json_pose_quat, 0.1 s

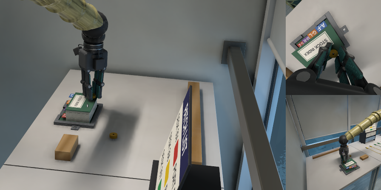R 580 -68 75, 0 0 -100, 85 53 0, 21. Base. Camera 699 -1526 698, 3 92 -39, 100 -1 6
{"arm": {"position": [0.580, -0.068, 0.075], "rotation": [0.000, -0.484, -0.875, 0.002], "gripper": 0.021}, "base": [0.000, 0.000, 0.000]}

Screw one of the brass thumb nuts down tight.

{"arm": {"rotation": [-0.003, -0.671, -0.741, 0.002], "gripper": 0.017}}
